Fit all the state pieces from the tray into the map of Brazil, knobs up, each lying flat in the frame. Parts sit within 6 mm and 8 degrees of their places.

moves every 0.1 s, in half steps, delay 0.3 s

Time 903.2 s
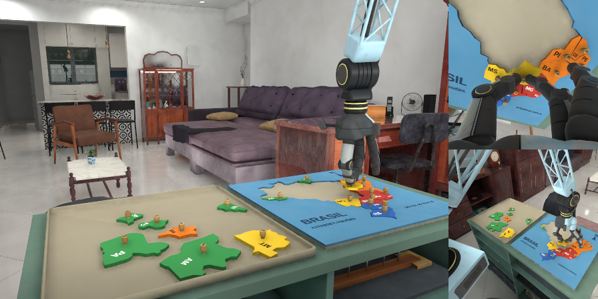C511 R589566485503600504566495575006t500484675i530594676m500514677r470595676e592397423

R500528500501508503500
R500530500
R500524500
R501514498
R501508496
R504504495500502500500
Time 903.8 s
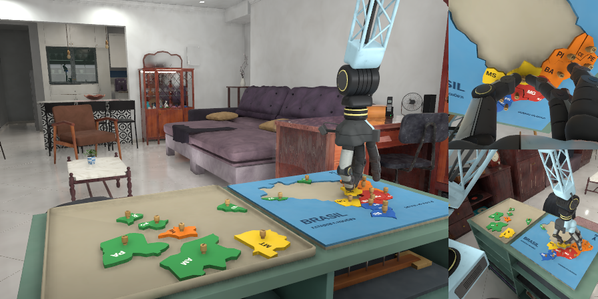C511 R589570485503600504569495572006t500484675i530594676m500514677r470595676e591400426

R506502495
R505500497500502500500
R503500499
hold
hold
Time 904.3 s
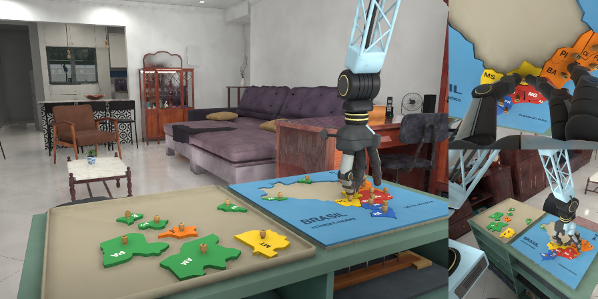C511 R589573485503600504570495571006t500484675i530594676m500514677r470595676e591401427

Rt500505498m500492497
Rt500501500m500499500
Rt500499500m500501500
hold
Rt500499499m500500499
Rt500498500i500502499m500501500r500502499
Rt500494500i500506498m500505500r500505497
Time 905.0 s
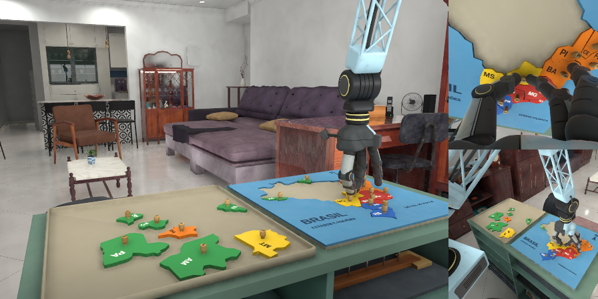C511 R590573484503600504570495571008t500483676i530594676m500515678r470595676e591401427

Rt500494500i500518491m500506500r500516491
Rt500496500i500520489m500504500r500517490
Ri500518488r500516490
R500492500i500514490r500514490
R500476500i500509492r500511491
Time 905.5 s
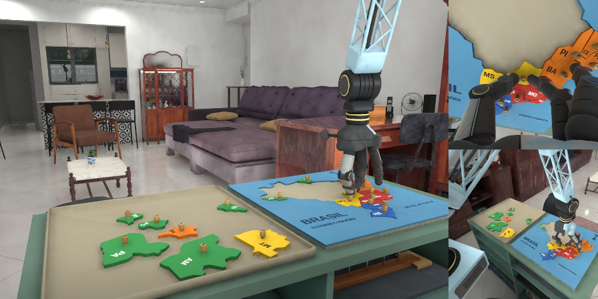C511 R590573484503600504570495571019t500478676i530605671m500520678r470605671e591401427

R495464496i500506495r500508494
R488462492
R469470484r500502498
R444480472
R422490461500502500500r500501499e452486472
